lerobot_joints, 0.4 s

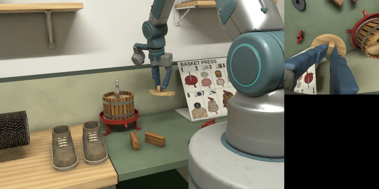R joints -5 37 99 -14 34 59, 644 18 195, 19 -12 -97, 68 73 4, 13. Torso joints 333. Base. Camera -412 389 470, 93 -26 -26, -28 -96 -4
{"j1.pos": -4.9, "j2.pos": 36.8, "j3.pos": 98.9, "j4.pos": -14.1, "j5.pos": 34.4, "j6.pos": 58.9, "grip.pos": 14, "t1.pos": 333.0, "forward.pos": 0.0, "left.pos": 0.0, "turn_left.pos": 0.0}

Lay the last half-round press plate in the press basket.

{"j1.pos": -12.2, "j2.pos": 35.0, "j3.pos": 99.9, "j4.pos": -10.1, "j5.pos": 27.7, "j6.pos": 29.1, "grip.pos": 0, "t1.pos": 333.0, "forward.pos": 0.2, "left.pos": 0.1, "turn_left.pos": 0.0}
